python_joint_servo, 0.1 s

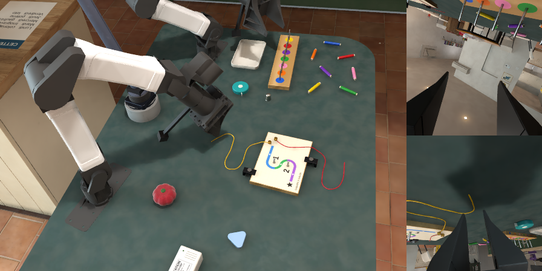R joints 56 -2 130 21 89 -3, 245 -22 817, 28 45 -85, -86 51 -1, 27. L joints -55 -51 157 25 17 -32, 275 337 913, 91 -36 -20, 33 93 -15, 75. Camera 617 -631 1598, -37 56 -74, 88 46 -10
right.servo_j([0.982, -0.037, 2.261, 0.359, 1.557, -0.047])
right.gripper.move(0.027)
left.servo_j([-0.968, -0.883, 2.748, 0.435, 0.301, -0.557])
left.gripper.move(0.075)

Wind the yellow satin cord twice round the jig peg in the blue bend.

right.servo_j([0.982, -0.017, 2.263, 0.339, 1.557, -0.048])
right.gripper.move(0.018)
